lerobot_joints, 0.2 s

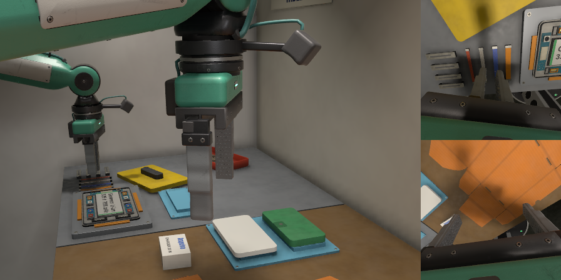R joints 41 10 -63 86 40 -98 60, 530 11 194, 0 0 -100, 0 -100 0, 110. L joints -43 12 31 108 30 -74 -14, 132 504 45, 1 0 -100, 22 -98 1, 17. Torso joints 823. Base. Camera 622 -423 353, -21 95 -24, 98 21 -3
{"right_j1.pos": 40.6, "right_j2.pos": 10.3, "right_j3.pos": -62.8, "right_j4.pos": 86.5, "right_j5.pos": 40.2, "right_j6.pos": -97.5, "right_j7.pos": 60.4, "right_grip.pos": 100, "left_j1.pos": -43.1, "left_j2.pos": 11.6, "left_j3.pos": 31.3, "left_j4.pos": 107.8, "left_j5.pos": 30.4, "left_j6.pos": -74.1, "left_j7.pos": -13.6, "left_grip.pos": 16, "t1.pos": 823.5, "forward.pos": 0.0, "left.pos": 0.0, "turn_left.pos": 0.0}

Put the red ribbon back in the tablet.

{"right_j1.pos": 40.6, "right_j2.pos": 10.3, "right_j3.pos": -62.8, "right_j4.pos": 86.4, "right_j5.pos": 40.2, "right_j6.pos": -97.5, "right_j7.pos": 60.4, "right_grip.pos": 100, "left_j1.pos": -42.4, "left_j2.pos": 10.5, "left_j3.pos": 35.1, "left_j4.pos": 106.1, "left_j5.pos": 31.0, "left_j6.pos": -74.9, "left_j7.pos": -9.1, "left_grip.pos": 13, "t1.pos": 823.5, "forward.pos": -0.2, "left.pos": 0.1, "turn_left.pos": 0.0}
